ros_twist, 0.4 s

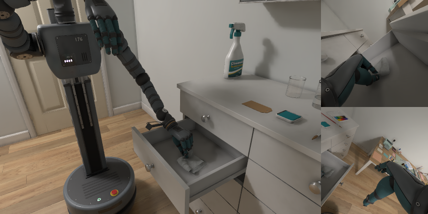R 444 65 1096, 0 0 -100, 100 0 0, 96, tips 15 -12 123, 21 106 124, 4 106 125, -13 107 122, -28 104 102. L 482 322 604, 46 6 -89, -88 -12 -46, 0, tips 15 -38 125, 16 -53 126, 6 -45 63, -10 -43 56, -22 -42 51. Camera 1058 -113 1196, -79 43 -44, 50 87 -3

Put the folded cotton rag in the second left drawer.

right_twist: {linear: {x: 0.000, y: 0.000, z: 0.000}, angular: {x: 0.00, y: 0.00, z: 0.00}}
right_gripper: {position: 0.096}
right_thumb: {thumb_x: 0.000, thumb_y: 0.000, thumb_z: 0.000}
right_index: {index_x: 0.000, index_y: 0.000, index_z: 0.000}
right_middle: {middle_x: 0.000, middle_y: 0.000, middle_z: 0.000}
right_ring: {ring_x: 0.000, ring_y: 0.000, ring_z: 0.000}
right_little: {little_x: 0.000, little_y: 0.000, little_z: 0.000}
left_twist: {linear: {x: 0.009, y: 0.000, z: 0.007}, angular: {x: 0.00, y: 0.00, z: 0.00}}
left_gripper: {position: 0.012}
left_thumb: {thumb_x: -0.005, thumb_y: 0.085, thumb_z: 0.018}
left_index: {index_x: -0.014, index_y: -0.087, index_z: 0.019}
left_middle: {middle_x: 0.000, middle_y: -0.002, middle_z: 0.020}
left_ring: {ring_x: -0.001, ring_y: 0.004, ring_z: 0.020}
left_little: {little_x: 0.001, little_y: 0.004, little_z: 0.013}
